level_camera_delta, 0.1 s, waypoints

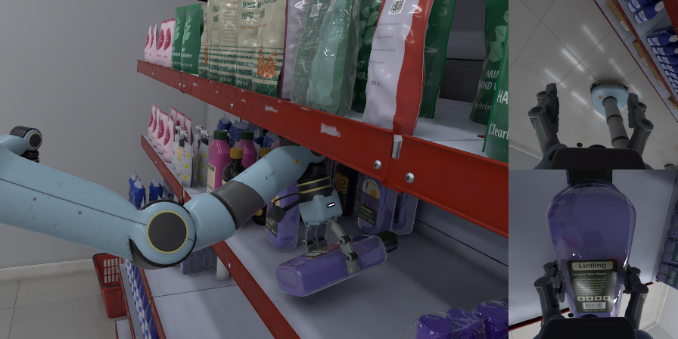R 179 374 723, 32 91 -28, 41 -40 -82, 85. L -642 512 1232, 0 100 0, 92 0 -38, 104. Camera 1546, 2 26 97, 100 -7 0

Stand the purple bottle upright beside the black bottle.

R488465517483494459490 L499500500500500500500
